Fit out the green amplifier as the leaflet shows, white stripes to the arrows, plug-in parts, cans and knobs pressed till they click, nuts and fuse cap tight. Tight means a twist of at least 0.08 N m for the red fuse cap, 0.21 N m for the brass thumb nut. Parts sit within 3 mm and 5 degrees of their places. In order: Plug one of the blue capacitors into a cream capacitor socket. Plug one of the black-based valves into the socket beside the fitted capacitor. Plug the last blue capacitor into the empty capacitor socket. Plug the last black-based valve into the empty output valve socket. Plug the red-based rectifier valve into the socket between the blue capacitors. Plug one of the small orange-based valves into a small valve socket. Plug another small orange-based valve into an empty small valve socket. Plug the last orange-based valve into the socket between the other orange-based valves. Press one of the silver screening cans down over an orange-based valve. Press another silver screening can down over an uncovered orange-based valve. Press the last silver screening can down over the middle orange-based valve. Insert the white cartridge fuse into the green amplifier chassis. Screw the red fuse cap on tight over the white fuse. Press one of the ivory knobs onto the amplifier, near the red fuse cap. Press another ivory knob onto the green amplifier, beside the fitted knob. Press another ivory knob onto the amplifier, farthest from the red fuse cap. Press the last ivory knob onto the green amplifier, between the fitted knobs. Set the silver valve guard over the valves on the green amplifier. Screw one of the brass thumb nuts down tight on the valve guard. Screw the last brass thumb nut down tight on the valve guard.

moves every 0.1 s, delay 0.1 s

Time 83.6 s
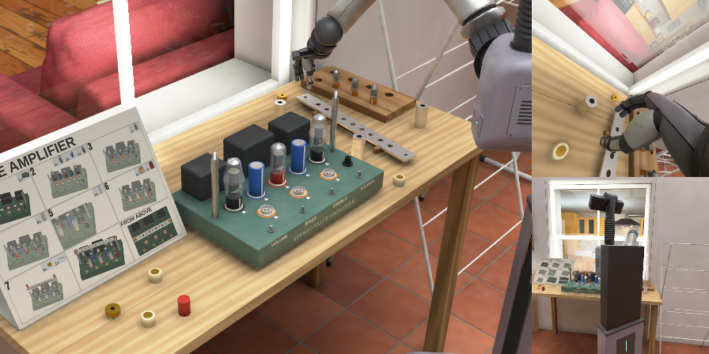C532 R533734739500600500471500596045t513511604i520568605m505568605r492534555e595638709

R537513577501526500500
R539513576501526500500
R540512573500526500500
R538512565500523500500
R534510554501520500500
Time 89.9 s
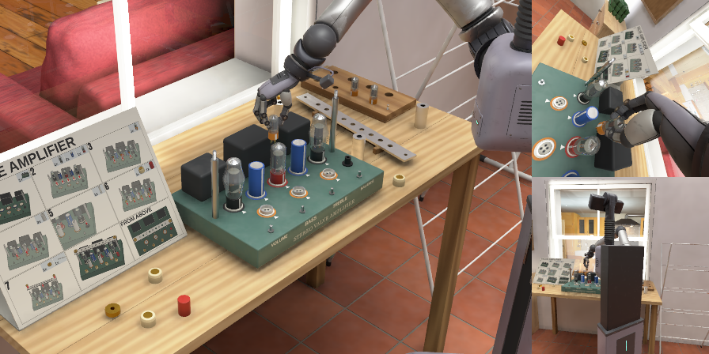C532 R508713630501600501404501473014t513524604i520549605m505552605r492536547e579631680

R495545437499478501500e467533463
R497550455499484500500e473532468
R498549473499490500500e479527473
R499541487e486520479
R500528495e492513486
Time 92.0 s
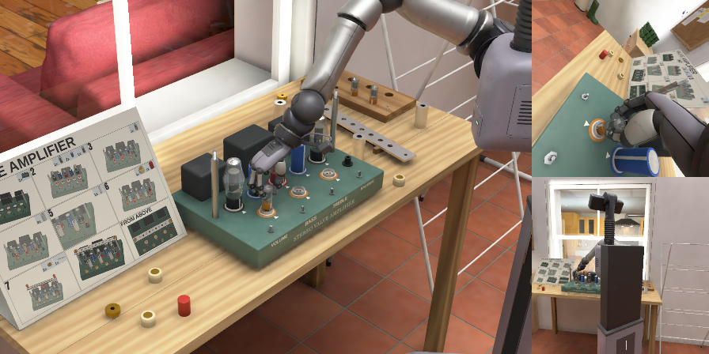C532 R507740612500600499411500453014t513524604i520549605m505552605r492536547e566647664

Rt502514496i498494498m500493497
Rt502515495i498493498
hold
hold
R500504499t502522492i498489496m499490496
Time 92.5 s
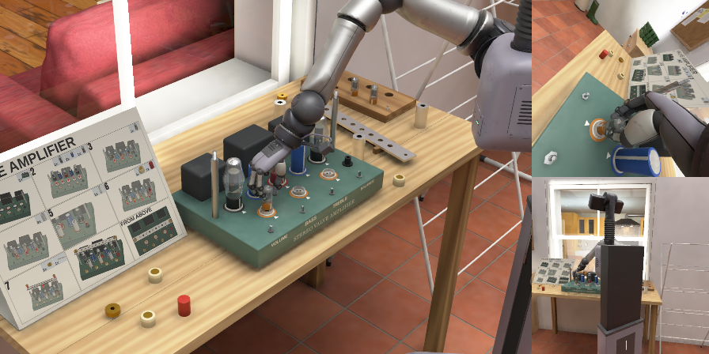C532 R507740612500600499412500453014t513524604i519550605m506551604r492536547e566647664

R500506499t502524491i498488495m499489495
R500509499
R500510499501500500500
R500510500
R500511500
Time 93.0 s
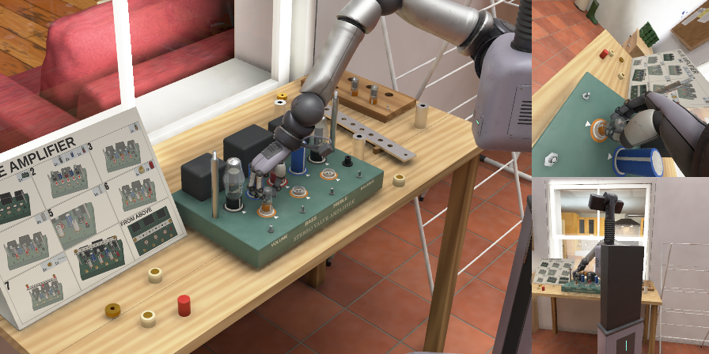C532 R506741612500600499411499453013t513525604i519549605m505551604r492536547e565648664

R500511500
R500512500
hold
R500513501
hold
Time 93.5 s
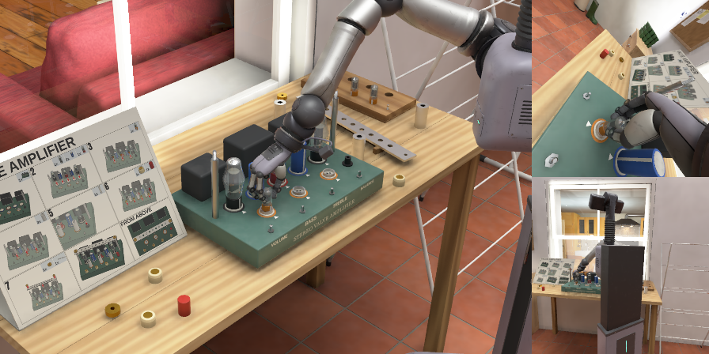C532 R506742611499600500412499453013t513525604i519549605m505551604r492536547e565649664

R500510500
R501511500
R500512500
R500513500
hold
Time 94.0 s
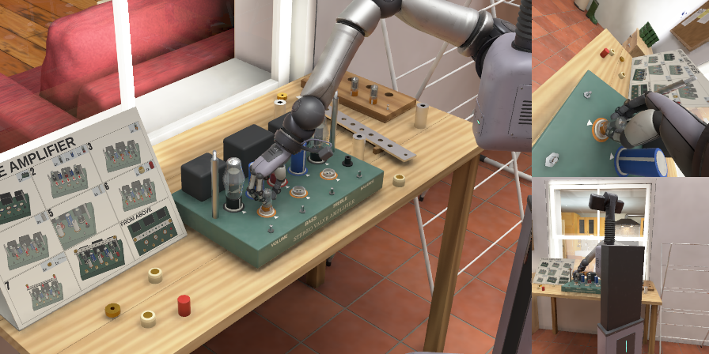C532 R506743612499600500412499453013t513525604i519549605m505551604r492536547e565650664

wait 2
R500506500t501512496i499494498m500494498
R500500500t500501500i500500501m500499500
R500497500t500499500i500501500m500501500
R501492500t500498500i500503500m500503500
R501479501t500497500i500504499m500504500
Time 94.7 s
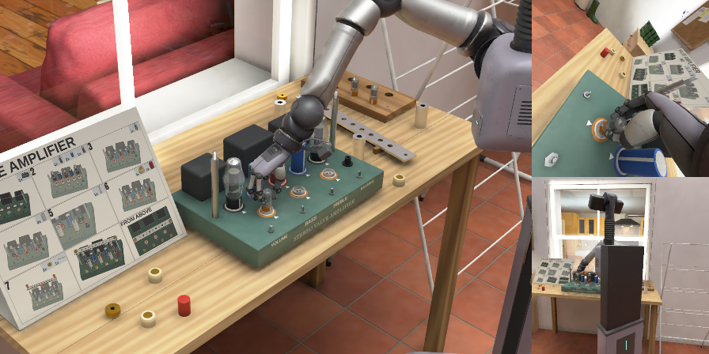C532 R506743612500600500412500453016t513523604i519550605m505552604r492536547e565649663

R502464505500502500500t500493500i500511500m500509500r500499502
R504452516500505500500t500487500i500516500m500513501r500499504
R506447530500510500500t500491500r500499504
R509450549500516500500r500499505
R513459564500521500500m501503500r500499504
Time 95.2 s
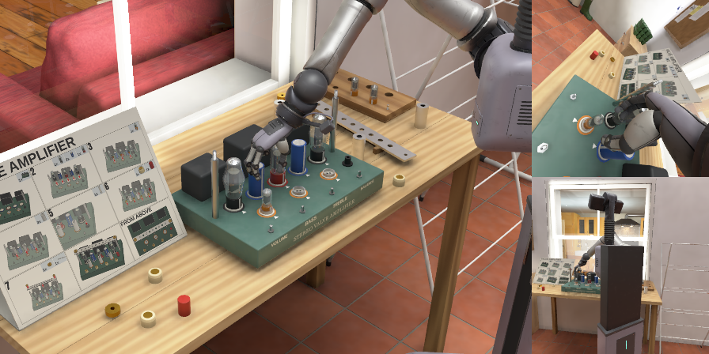C532 R507727618500600500409500460043t513511604i519567605m505566605r492535551e570639667

R516473576500525500500r500499504
R518485581500527500500
R520494583500528499500
R521498583500528499500
R523500583501528499500
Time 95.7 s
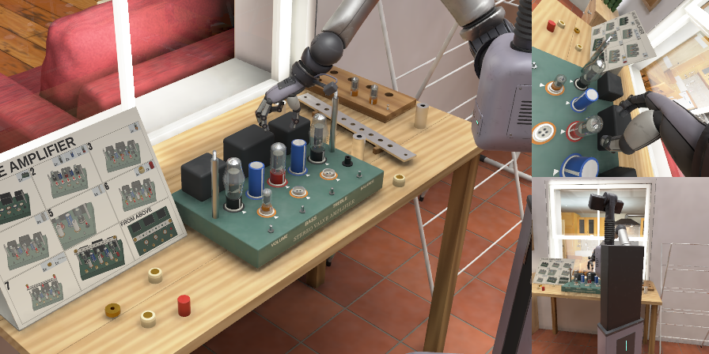C532 R514718649500600499400500494045t513511604i519568605m506568605r492534555e584626681

R524500582501528500500
R526501581501528500500
R527501581501529500500
R529501580501529500500
R530501580500528500500e532501527
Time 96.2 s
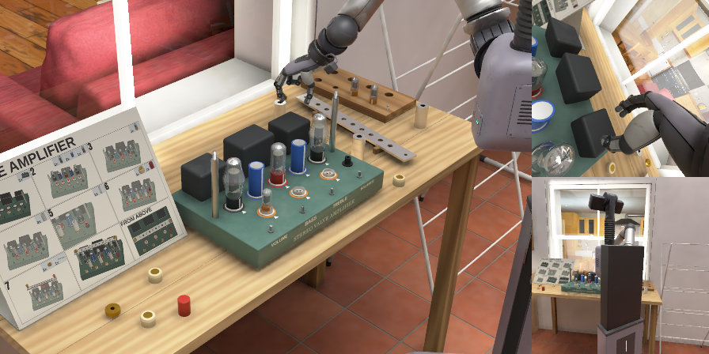C532 R525718686500600500407500537045t513511604i519568605m506568605r492534555e599624697

R532504579500528500500e531504526
R533508579500528499500e527507524
R535515579501528499500e522510523
R536521578501528499500e513509516
R538525577501528499500e499504504
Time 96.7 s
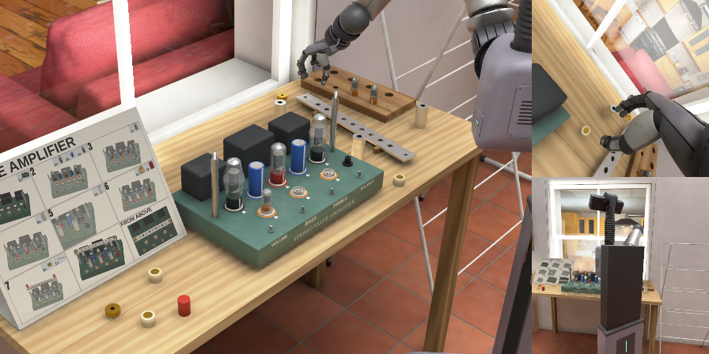C532 R538723718500600499428500570045t513511604i519568605m506568605r492534555e610627707

R539526577501528500500e486501495
R541526577501529500500e486506500
R542526576501528500500e489514509
R544526575501528500500e488519513
R545526573501527499500e488523515
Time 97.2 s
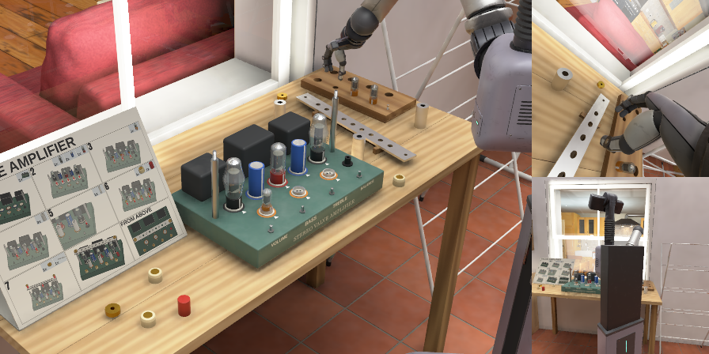C532 R553733747500600499457501590045t513511604i519568605m506568605r492534555e607628708

R541524565501524499500
R535522553501521500500
R525516537501515500500
R516510522501509500500
R508504510
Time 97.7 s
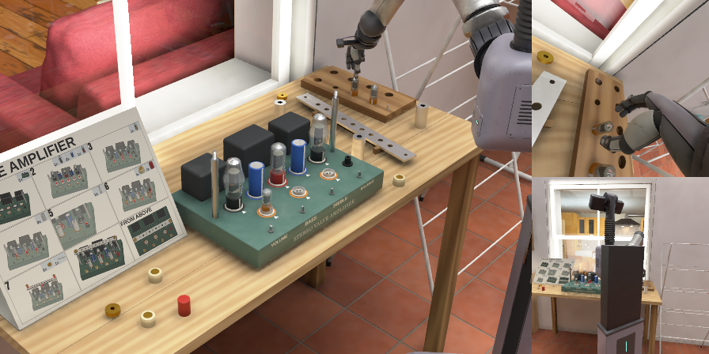C532 R568742771500600500487500599045t513511604i519568605m506568605r492534555e603638715

hold
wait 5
R500499499
R500500499t500504500i500496500m500496500
R500505499t500505500i500495500m500495500
R499512499m500495500
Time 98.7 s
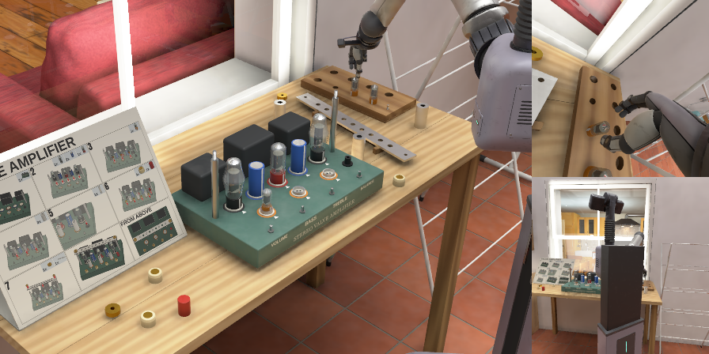C532 R569743772500600500488500599039t513513604i519565605m506565605r492534555e603639715

R500519499t500504500i501495500m500495500
R500523499t500503500m500495500
R500520499t500503500i500496500m500495500
R500514499t500503500i500496500m500495500
R500508499t500503500i500496500m500495500
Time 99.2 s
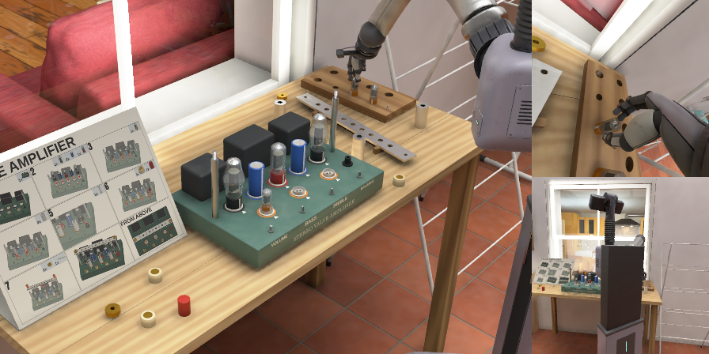C532 R569751772500600500488500599029t513518604i520560605m506558605r492534555e603644718

Rt500503500i500496500m500495500
Rt500503500i500496500m500495500
R500499499t500503500i500496500m500495500
Rt500503500i500496500m500495500
Rt500499500i500496500m499500500
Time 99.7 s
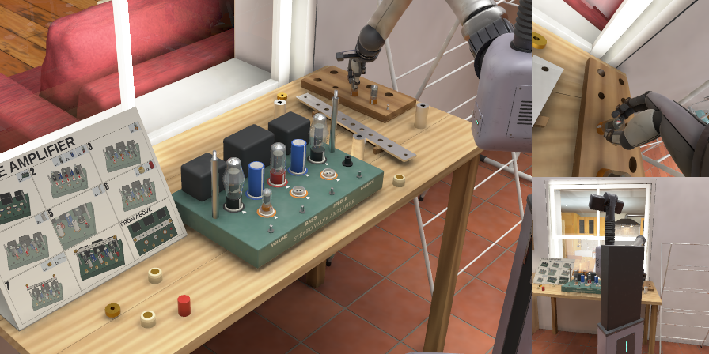C532 R569752772500600500488500599018t513521604i520553605m506551606r492534555e603646719

Ri500495500
Ri500495500m500501499
Ri500495500
Rt500504500i499499500m500498500
Rt500509499i499498499m500496499r500500498
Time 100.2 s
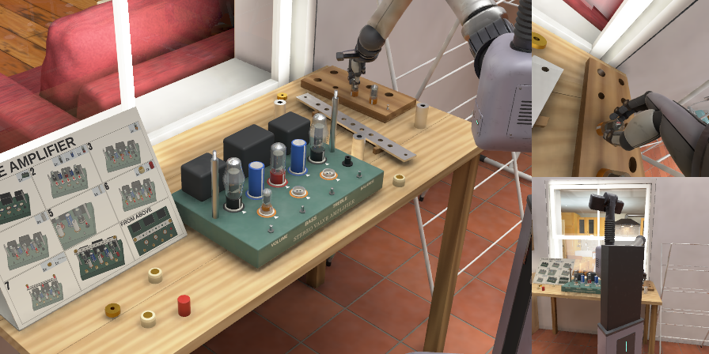C532 R569752772500600500488500599018t513520604i520548606m505552605r492534555e603646719

hold
Rt501508498i499496498r500500497
Rt501509498i499495498m500496498
Rt501510497m500495498r500500498
Rr500500498
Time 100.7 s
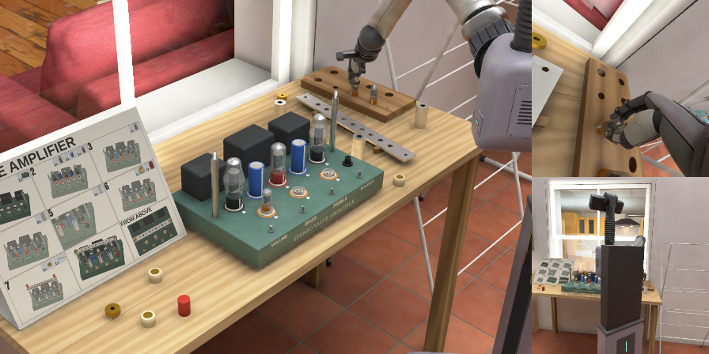C532 R569752772500600500488500599015t513522604i520549605m506550605r492534552e603646719

Rr500500498
Rr500500498
hold
Rr500501498
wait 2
R500497499r500501499
R500494499
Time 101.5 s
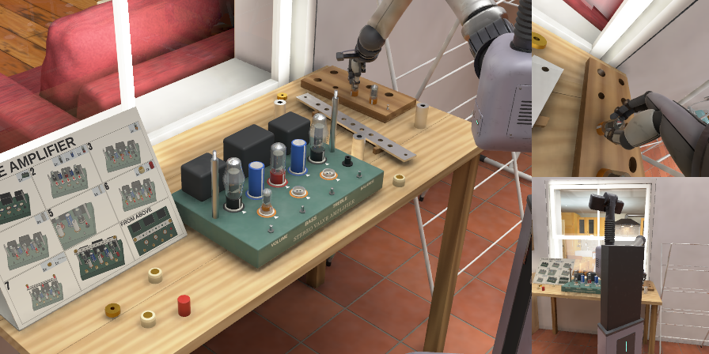C532 R569752772500600500488500599015t513522604i520549605m506550605r492535548e603646719

R500486499
R498479498500499500500
R484472493500494500500
R466468487500488500500e489482483
R448466479500481500500
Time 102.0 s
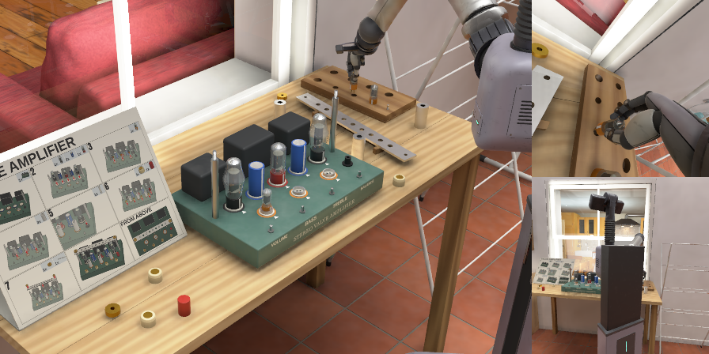C532 R565744770500600500483500599015t513522604i520549605m506550605r492536548e601640715

R437466472500476500500
R434466465500472500500
R436466458500470500500
R443465453500469500500
R450464448500469500500
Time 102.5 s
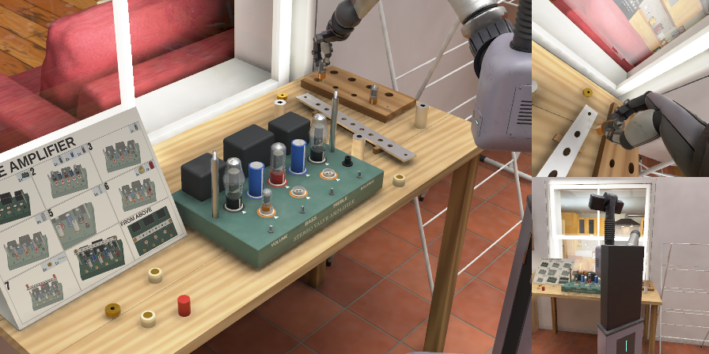C532 R541732759500600500452500588015t513522604i520549605m506550605r492536548e598636709

R458464443500469500500t501510498i499495498m499495498r500501499
R465465439500469501500
R473465434500469501500t501511498
R480465429500469500500
R488465424500469500500t501509497e521487498
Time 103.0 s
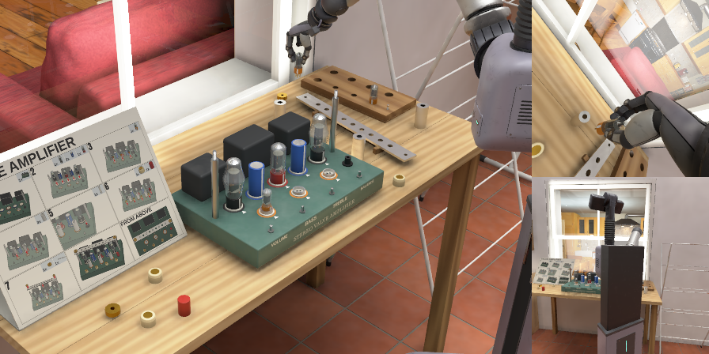C532 R525718735500600500419500559015t513522604i520549605m505550605r492537547e603630708

R495466419500470500500t501511497i499494498
R502466414500470500500t501513497m500494498
R509467409500469500500t501514496i499493497m500493497
R518472404499469500500e521490496
R525480401499469500500e516495500
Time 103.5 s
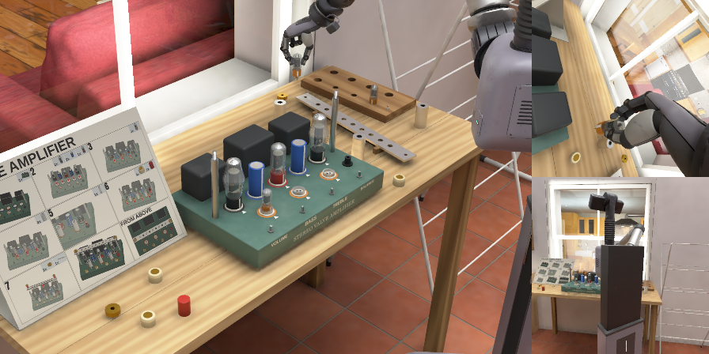C532 R525703697500600501401500515014t513523604i520548605m505550605r492537547e613624706

R530494401499471500500e506494495
R533508405500473500500
R532523416500477499500
R531533428499481499500
R526539444499486499500
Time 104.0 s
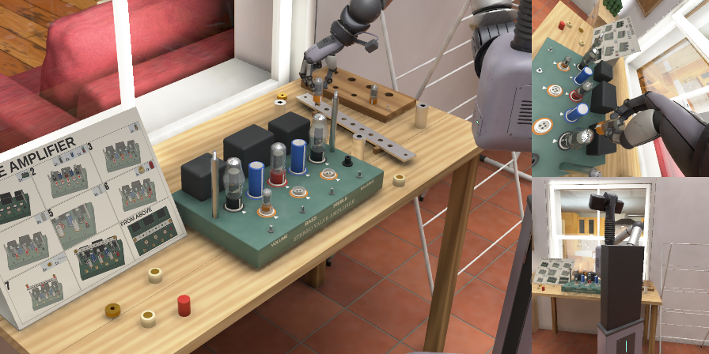C532 R535704664499600501402499481014t513523604i520548605m505550605r492537547e613620701

R520543459499490499500
R513547474499494499500e460536521
R506550486498496500500
R502550494t500509498i499496499m500495498
R501547498
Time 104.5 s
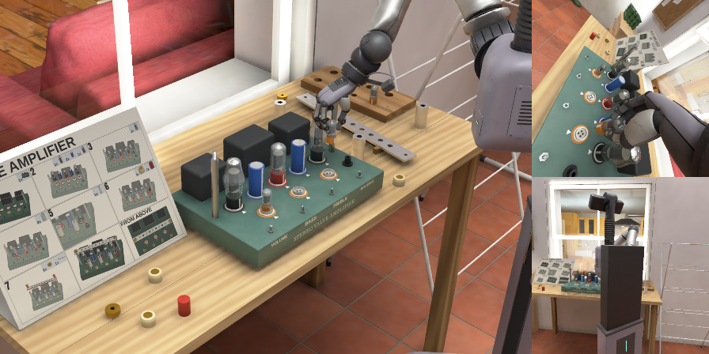C532 R542725650500600500405500469014t513523604i521548605m505550605r492537547e596631704

R501536498
R501524498
hold
hold
hold
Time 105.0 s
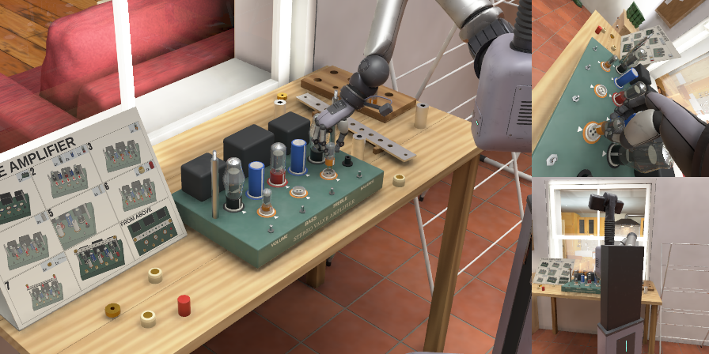C532 R542735650500600500405500469015t513522604i520548605m506550605r492537547e590641707

hold
R500500499
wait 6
R501501499501498500500
R501504499501492500500
R501507499500490500500
R501509499
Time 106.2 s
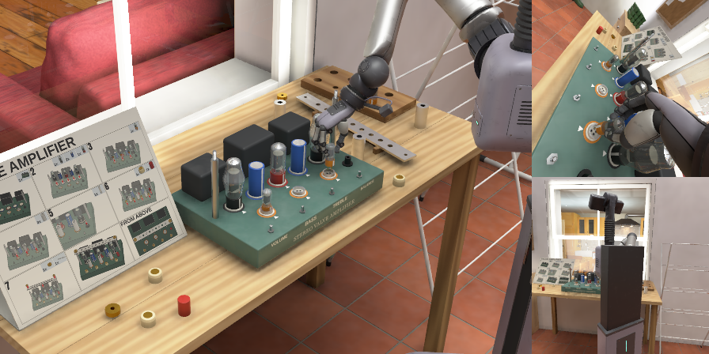C532 R542736650500600500406500467015t513522604i520548605m506550605r492537547e590641707

R501509500
R500507500
R500504499
R500503499
R501503499
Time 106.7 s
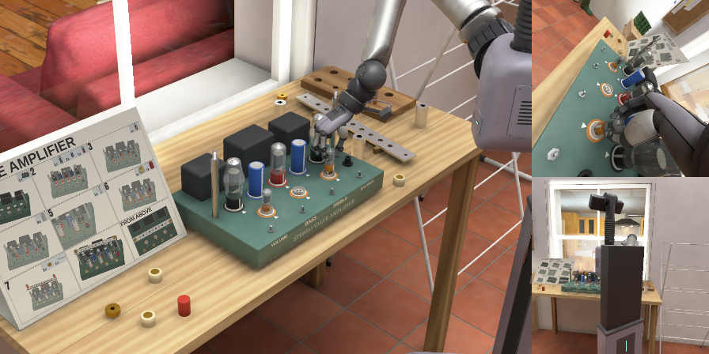C532 R542739650500600500408500461015t513522604i520548605m506550605r492537547e589644708

R501504499
hold
Rt501511497
R500502499t501512496i499495498
Rt501514496i498494498m499494497
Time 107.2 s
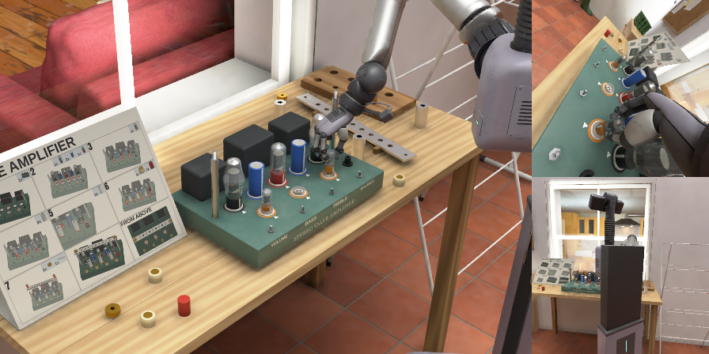C532 R542740650500600500408500461014t513522604i520548605m505550605r492537547e588645708

Rt501514496m499493497
hold
Rt501517495i499492497m500492497
R501504498t502522492i498489496m500490495
R500507498t502523492
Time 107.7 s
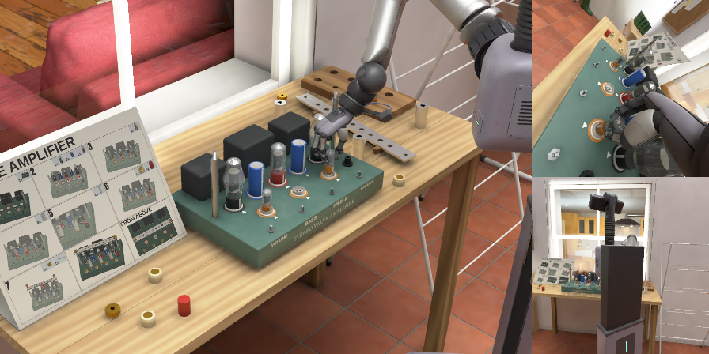C532 R542740650500600500408499461014t513523604i520548605m505550604r492537547e588645708

R500508498t502524492i498488496m499488495
R500509499t502524491
R500508499
R500508500i497490496
R500509500
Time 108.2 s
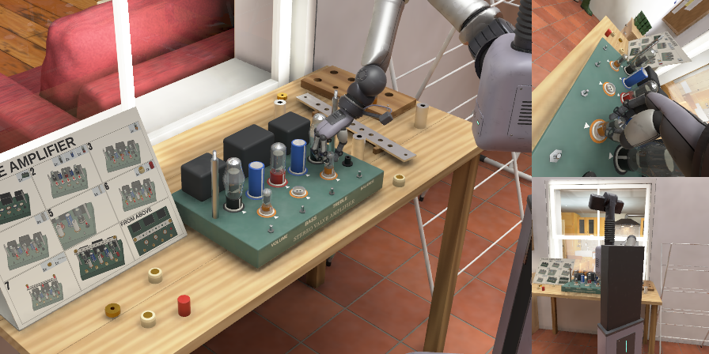C532 R542742650499600500408499461012t513524604i521547605m503549604r492537547e587646708

R500510500
R500510500
R500510500i497489495
hold
R500510501
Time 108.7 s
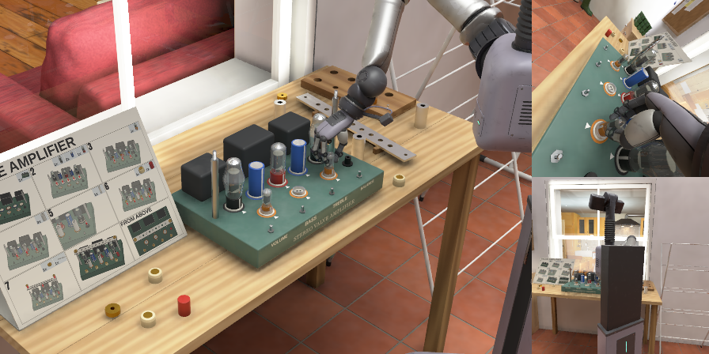C532 R542742649499600500408499460012t513524604i520547605m503550604r492537547e587647708

R500508500
R500509500
R500510500
hold
R500510500
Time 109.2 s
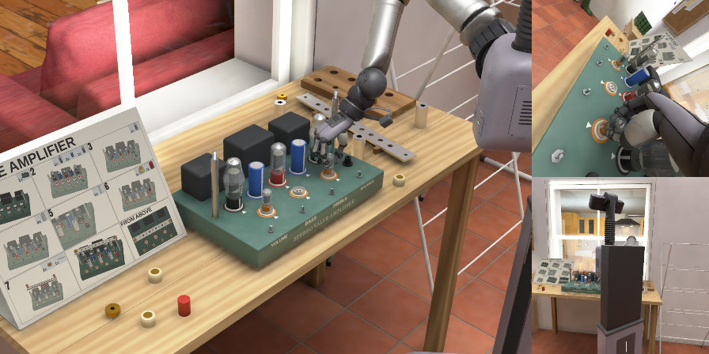C532 R542743650499600500408499461012t512524604i520546605m503549604r492537547e586648709

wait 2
R500504500t502518495i498492497m501492497
R500498500t501506499i499497499m501497499
R500495500t500499500i500501500m500501500
R500490500t500498500i500502500m499502500
R500478499t500497500i500503500m499503500
R500464500501500500500t500497500i500503500m499504500
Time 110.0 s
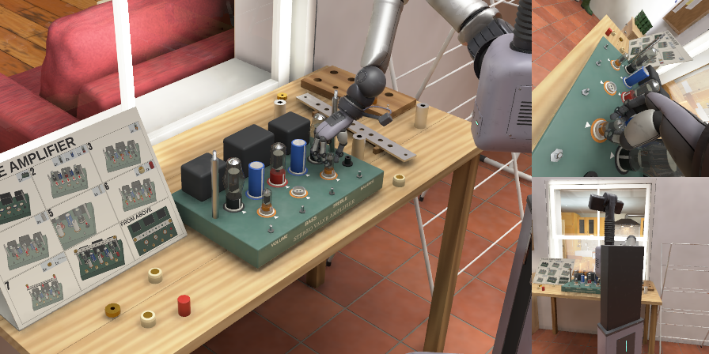C532 R542742650500600500408500461017t513521604i520550605m503551605r492537547e588644708

R498453504t500489500i500516500m500513501r500498504e527452484
R494446512501502500500t500489500i500517500m501514500r500499504
R487445529500504499500t500493500m502511500r500499504
R479447548500507500500r500499505
R471453567500509500500m502502500
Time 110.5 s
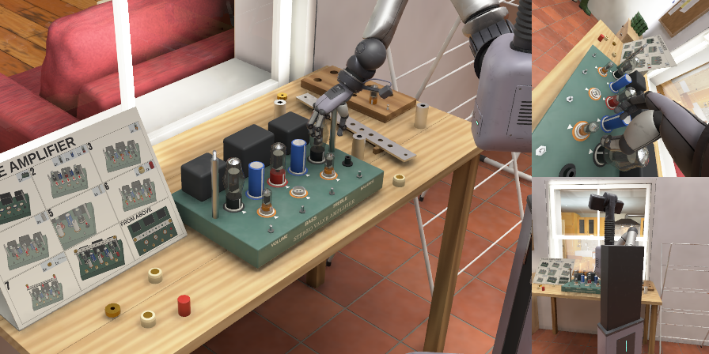C532 R540723656501600500407501463044t512510604i520567605m504567605r492535551e601622696

R467461579500511501500r500499503
R469475587500512501500
R473490590500513501500r500500501
R481507591501513500500
R487518589501514500500e479523530
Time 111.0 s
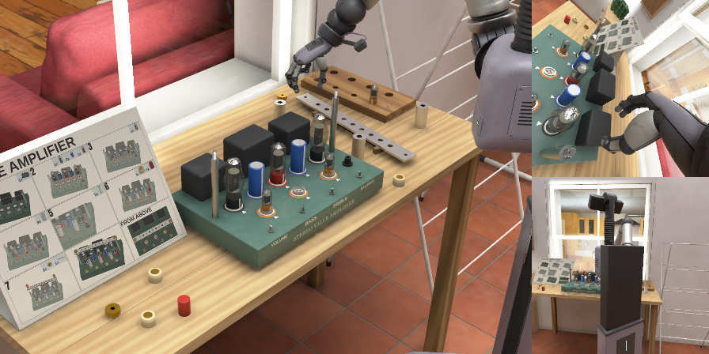C532 R529711685500600499403500476045t513510604i520568605m505568605r492534555e602615682

R495525584501514500500e482526535
R501527580501514500500
R509528576501514500500
R515528574501513500500
R523528570501513500500
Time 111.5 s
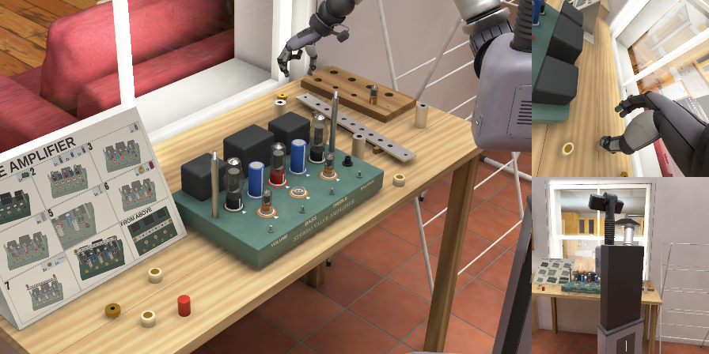C532 R527721723500600500400500497045t513510604i520568605m506568605r492534555e595627698

R529528567501513500500
R536528562501514500500e515524535
R540527557500513500500e518523532
R541526549500512500500e521521529
R538523539500510500500e521519525
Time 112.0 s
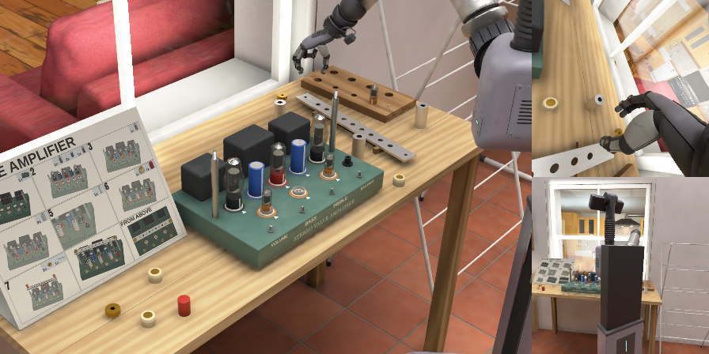C532 R540733749500600500401500515045t513510604i520568605m506568605r492534555e601637712

R529517526501507500500e517514518
R519511515501504500500e511509511
hold
hold
hold
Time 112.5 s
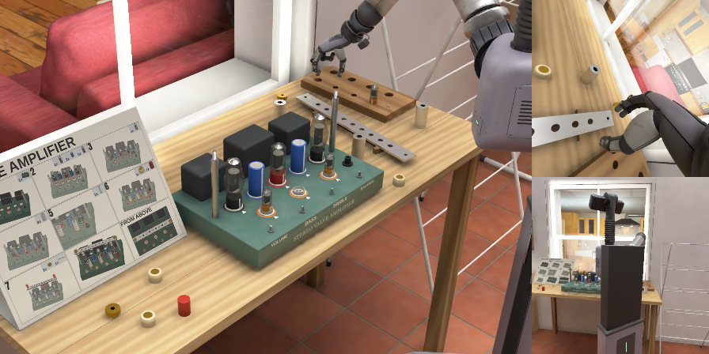C532 R549739758500600500403500523045t513510604i520568605m506568605r492534555e606641717

hold
B501502496
B505509484
B510519467
B516528450
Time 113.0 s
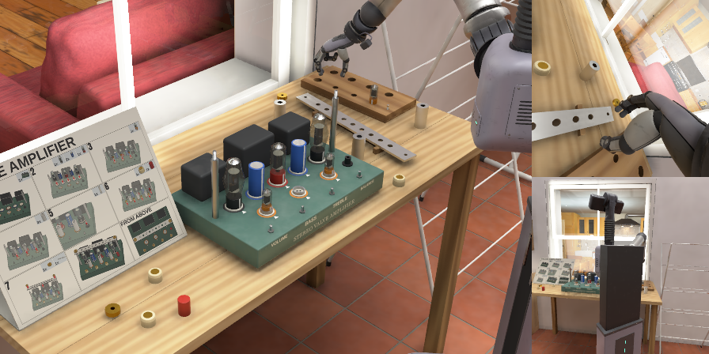C532 R552739760500600500403500526045t513510604i520568605m506568605r492534555e607641717

B520533438
B522536432
B522537431
B520534437
B517528447
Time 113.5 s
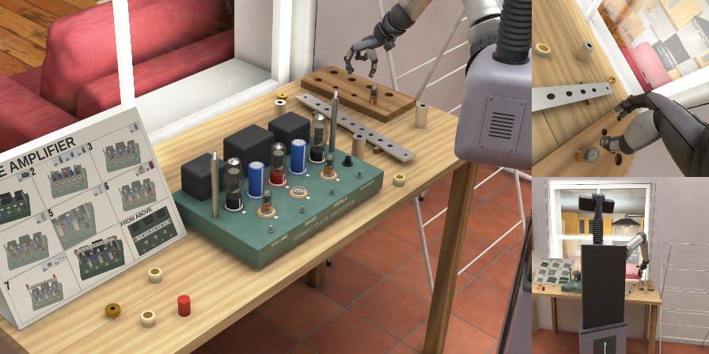C532 R575738760500600500413500549045t513510604i520568605m506568605r492534555e618641705

B512520462
B506510480
hold
hold
hold
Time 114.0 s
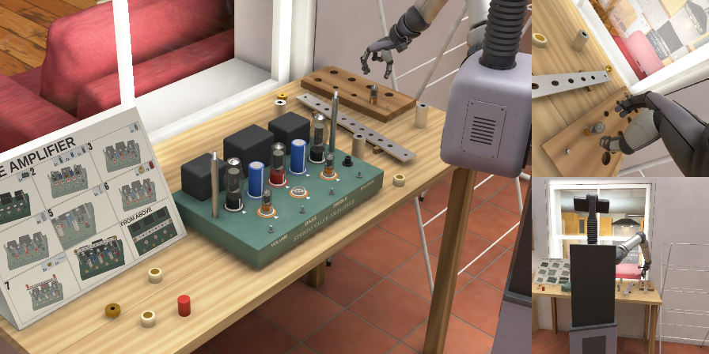C532 R582739760500600500417500555045t513510604i520568605m506568605r492534555e621641701

hold
hold
hold
hold
hold
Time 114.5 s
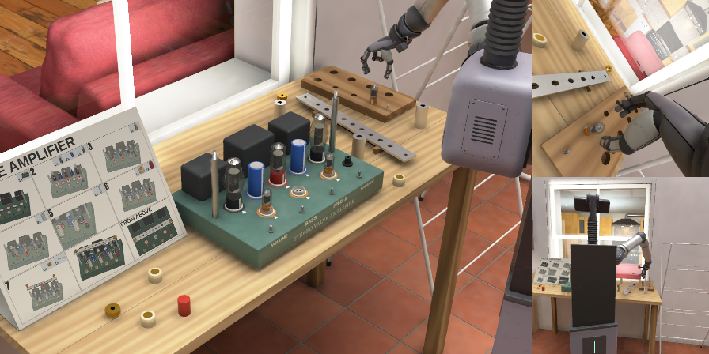C532 R582739760500600500417500555045t513510604i520568605m506568605r492534555e621641701

hold
hold
R499507499t500506500i500495500m500495500
R498517499
R498529499i500495500m500495500
R498534500t500504500i500495500m500495500
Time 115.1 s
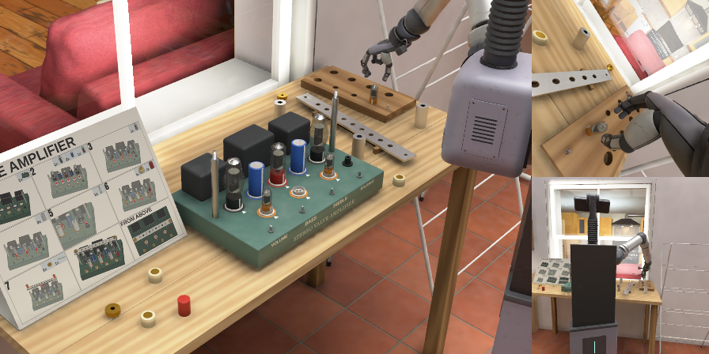C532 R581743760500600500416500555036t513515604i520563605m505563605r492534555e622644703

R500530500t500503500i500495500m500495500
R500521499t500503500i500495500m500495500
R500511499t500503500i500495500m500495500
Rt500504500i500495500m500495500
Ri500495500m500495500
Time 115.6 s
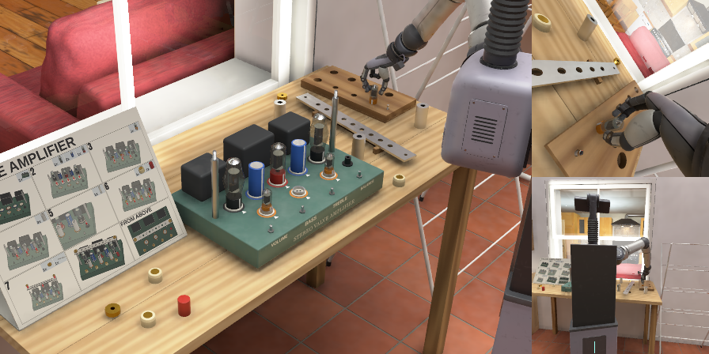C532 R581752760500600500417500555023t513519604i520555605m505555605r492534555e625651707

Rt500504500i500495500m500495500
Rt500504500i500495500m500495500
Rt500501500i500495500m500495500
Rt500503499i500498499m500499499
Rt501510498i499497498m500497498r500500499
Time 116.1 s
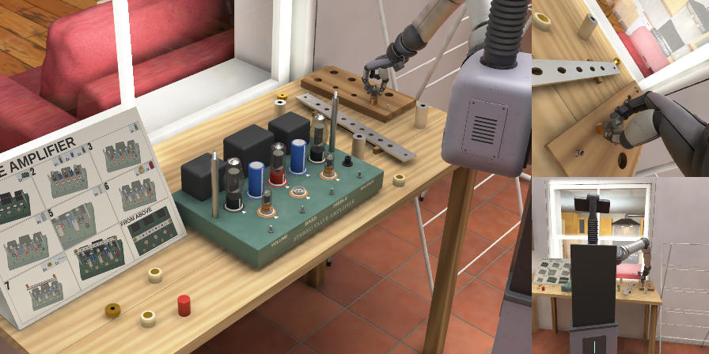C532 R581752760500600500417500555017t513521605i520550606m506550606r492534555e625652707

Rt501516496i499495498m499495497r500500497
Rt501516496i499493498m499494497
Rt501515496i498492498m499492497
Ri498491497r500500498
R500497499r500500498
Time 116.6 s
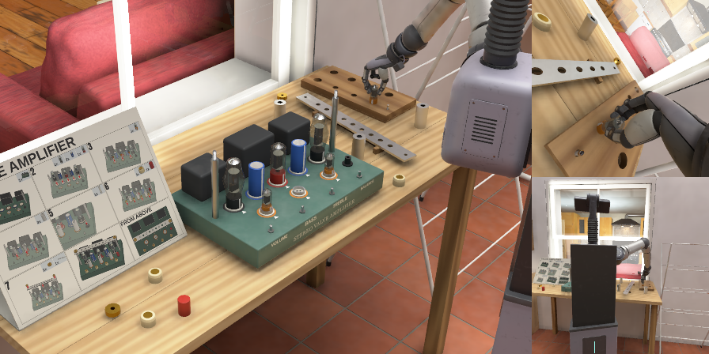C532 R581752760500600500417500555014t513524604i520550606m505550605r492534552e625652707

R500494499r500500498
R500487499
R500478498t501515495r500500498
R500475498
R499478498
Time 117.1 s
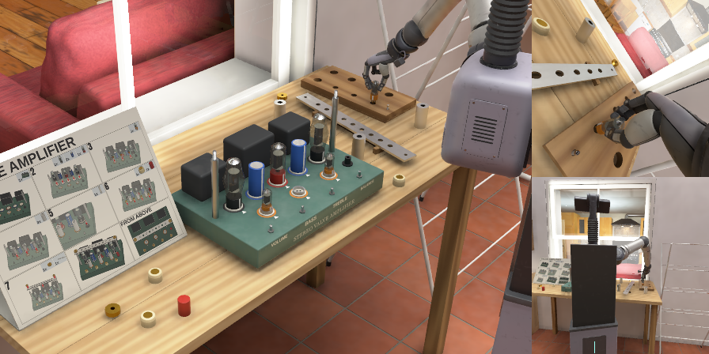C532 R581748760500600500417500555014t513524604i520550605m505550605r492534549e624649706

R500485499r500501498
hold
hold
hold
Rr499501500
hold
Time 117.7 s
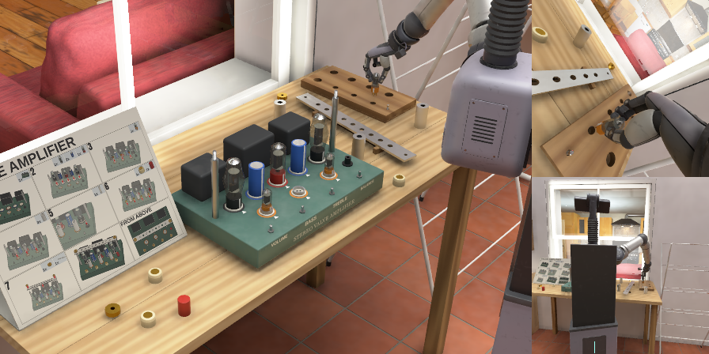C532 R581743760500600500417500555014t513524604i520550605m505550605r491536547e623644703

B500501500
B503509500
B508523500
B514537500
B517546500
B518549500
